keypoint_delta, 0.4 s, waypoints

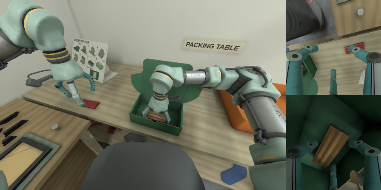R 71 421 292, 0 100 0, -33 0 -94, 88, tips 0 -53 147, 45 26 147, -45 26 147. L -256 268 293, 0 100 0, -100 0 3, 89, tips 0 52 147, 46 -26 147, -45 -26 147. Base. Head 0 42. Camera 457, 0 67 74, 100 0 0

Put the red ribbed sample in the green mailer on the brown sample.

R514420488509501500490501498t500500500i500500500m499500500 L454516516505500542495500458t500499501i500500500m500500500 B500500500 E501500
